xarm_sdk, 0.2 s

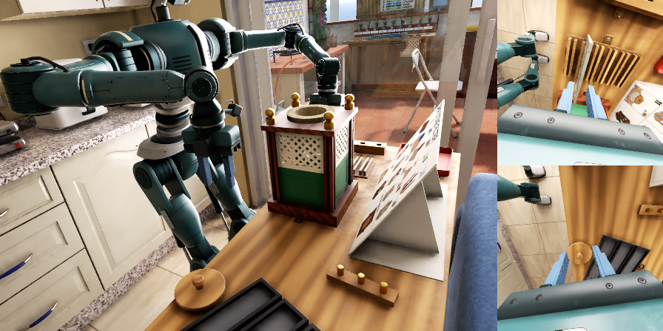R 421 -330 221, 0 0 -100, 99 14 0, 46. L 458 238 138, 0 -18 -98, 100 -1 0, 24. Base. Camera 826 -792 536, -52 74 -43, 85 52 -12
right.set_servo_cartesian([420.7, -330.3, 220.5, -179.8, -0.2, 98.1])
right.set_gripper_position(354)
left.set_servo_cartesian([457.6, 238.3, 138.0, 179.8, 10.5, 89.3])
left.set_gripper_position(183)
base.move(0.0, 0.0, 0.0)

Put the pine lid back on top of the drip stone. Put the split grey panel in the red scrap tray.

right.set_servo_cartesian([416.3, -371.9, 183.1, -179.9, -0.4, 96.1])
left.set_servo_cartesian([457.5, 238.2, 138.0, 179.8, 10.5, 89.3])
base.move(0.0, -0.1, 0.0)
